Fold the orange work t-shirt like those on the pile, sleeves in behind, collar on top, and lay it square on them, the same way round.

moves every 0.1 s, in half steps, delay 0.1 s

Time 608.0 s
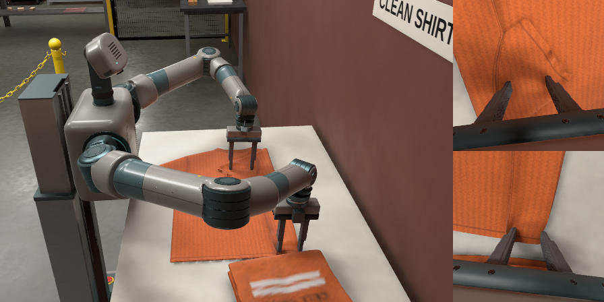C529 R546729515494600499599507508061e498639452 L513728635494600500401494492085e480642710

R484502499500500500508 L478502500500500502512
R484502499 L478500500
R486502499500500500509 L478500500500500502512
R486502499 L478500500
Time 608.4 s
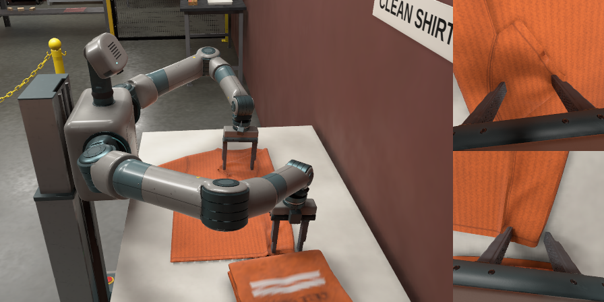C529 R544729515494600499599506508078e498640451 L510728635494600500401494492109e480642711

R484500499500500500508 L478502500498500502512
R482500499 L476500500
R488500499500500502504 L480500499500498502506
L486502499
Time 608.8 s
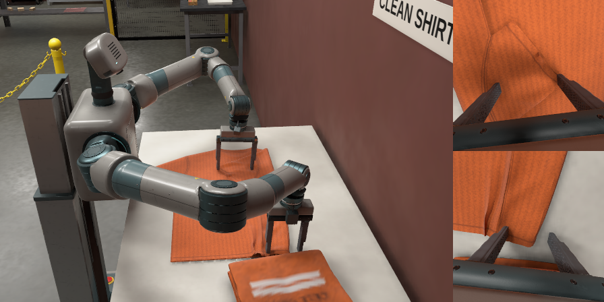C529 R542729515494600499599506508089e497640449 L507728635494600499401494492128e479642712

R496502500
L496502500500500502500
hold
hold
L496500500
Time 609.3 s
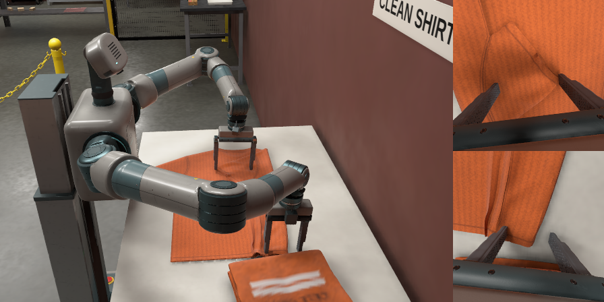C529 R542729515494600499599506508090e497640449 L506728635494600500401494492128e479642712

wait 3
R496500500500500498500
R496500500499500492500
R496498500501500486500
R496494500501500482500
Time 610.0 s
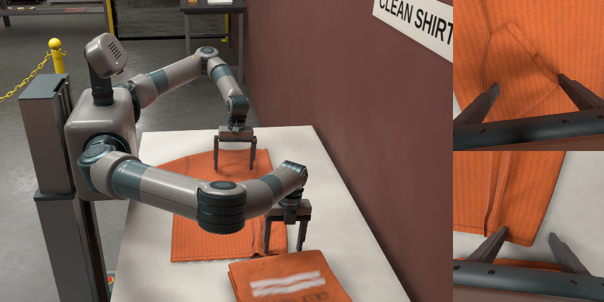C529 R541729515496600499600504508090e496640449 L506728635494600499401494492128e479642712

R498496500501498484500
R498500500
R498504500
hold
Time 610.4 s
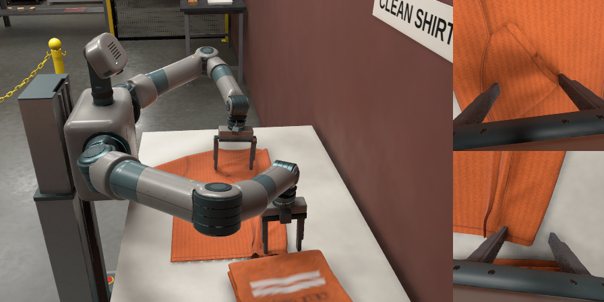C529 R541728515503600500600497509090e494639446 L506728635494600499401494492128e479642712

R500504500500500498500
R504502500
R508502499
R512502501
R514502501
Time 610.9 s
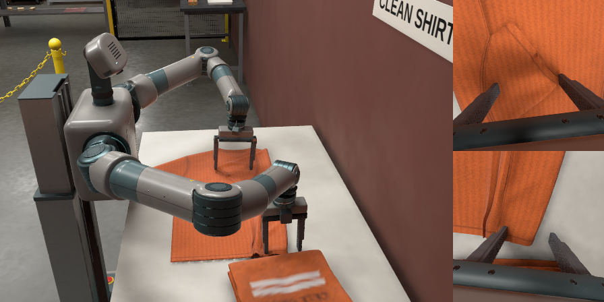C529 R542728515503600500600497509090e494639447 L506728635494600499401494492128e479642712

R518502503
R520502503
R522500502
R522500502
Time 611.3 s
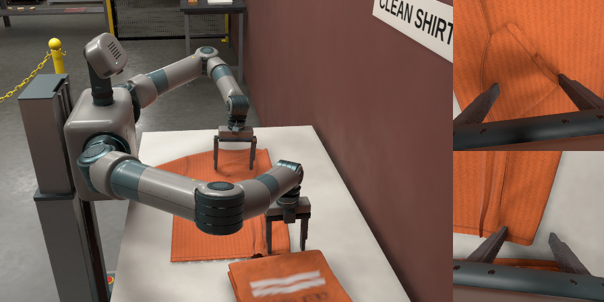C529 R544729515503600499600497509090e495639448 L506728635494600499401494492128e479642712

R522500502
R522500502
R522500502
R522500502
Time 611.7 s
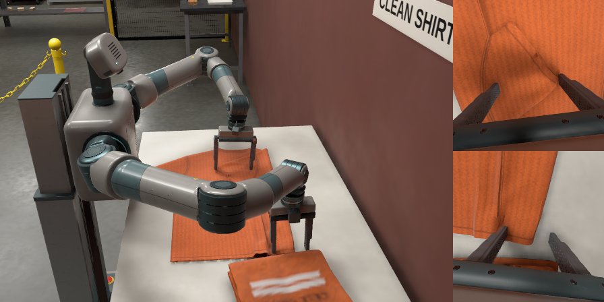C529 R548728515503600499600497509090e497640450 L506728635494600499401494492128e479642712

R520500503
R516500501
R514500501
R510500501
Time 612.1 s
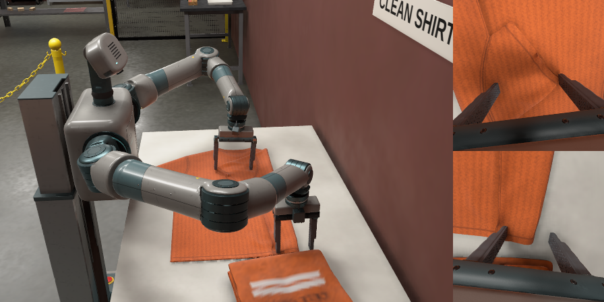C529 R551728515503600499600497509090e498640451 L506728635494600499401494492128e479642712

hold
hold
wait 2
R500488500502500500500 L496490500
R498474500502502502497 L496478500500500502496
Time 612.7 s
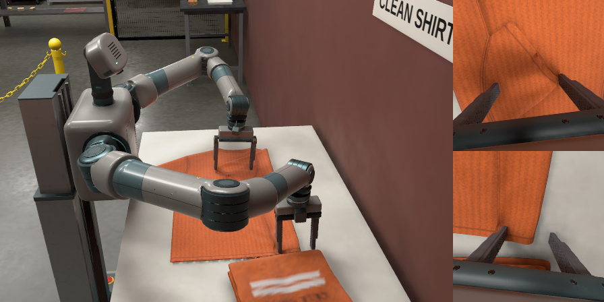C529 R552728516504600499600496509090e498640451 L506728635494600499401494492128e479642712

R498460500502502504500 L498464500
R494450500500502504488 L498454500500500500480
R486444499500500504500 L494448502500500496500
R476442500500500502491 L488448503500500494484
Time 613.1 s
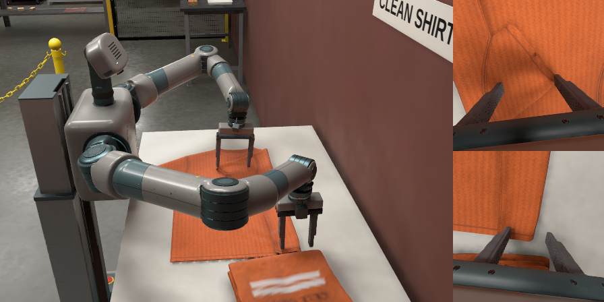C529 R552723516502600500600498508075e497637451 L506722635493600500401493492107e477639712

R464446499 L480450505501500492500
R456452499500500500494 L474452508501500492490
R454460499 L471458510501500492500
R456468499e483480487 L473466510e479478514
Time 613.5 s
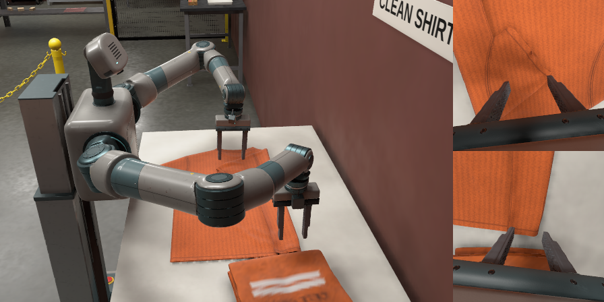C529 R546715515501600500600499508060e494634448 L503715636497600500400497492081e474635715

R468478498 L480478507
hold
L494496500500500500500
hold
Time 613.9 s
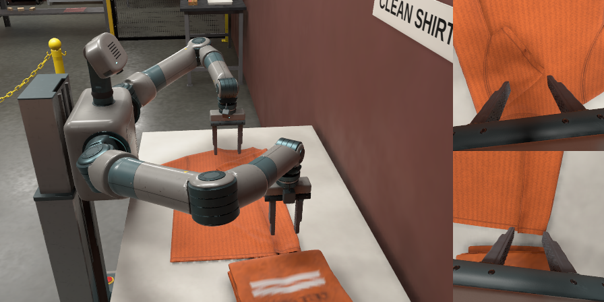C529 R542711515501600501600499508060e492632446 L500711637499600500400499492081e472633716

hold
L498498500
B497500500
B488500500
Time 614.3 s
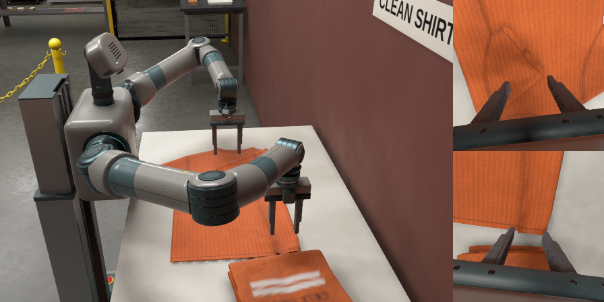C529 R542711515501600500600499508060e492632446 L500711637499600500400499492081e472633716

B474501500
B460502500
R490492501 B449503499
B441503499
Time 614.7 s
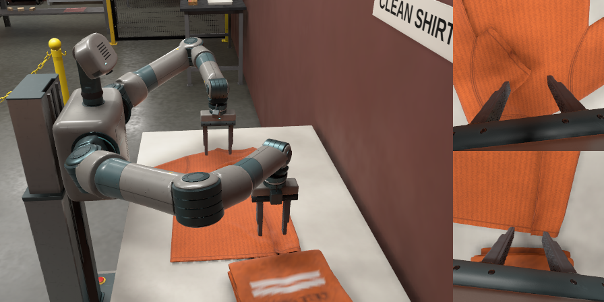C529 R526711514501600500600499508060e476632445 L485711636499600500400499492081e457632715

B437503500
B436502500
B439502500
B445502500
